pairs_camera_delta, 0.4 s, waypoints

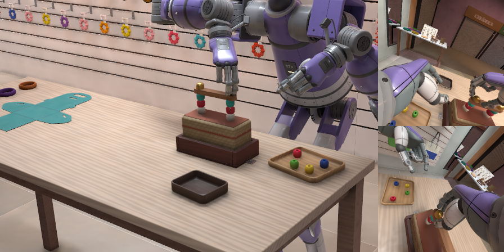R 111 -102 1711, 5 93 37, 8 37 -93, 29, tips 15 25 124, 24 69 125, 6 69 125, -10 40 66. L 244 -103 1631, -75 48 45, 30 -36 88, 22, tips 15 -21 125, 15 -73 125, 6 -44 74, -10 -40 66. Base. Camera 736, -5 -93 -36

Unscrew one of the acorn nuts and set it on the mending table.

R: position x=+1 y=+0 z=-2 rotation rx=+2.2 ry=+47.5 rz=+18.2 grip=+1 thumb thumb_x=+0 thumb_y=+0 thumb_z=+0 index index_x=+0 index_y=+0 index_z=+0 middle middle_x=+0 middle_y=+0 middle_z=+0 ring ring_x=+0 ring_y=+0 ring_z=+0 | L: position x=+0 y=+0 z=+0 grip=+1 thumb thumb_x=+0 thumb_y=+0 thumb_z=+0 index index_x=+0 index_y=+0 index_z=+0 middle middle_x=+0 middle_y=+0 middle_z=-1 ring ring_x=+0 ring_y=+0 ring_z=+0 | base forward=+0 left=+0 turn_left=+0.0
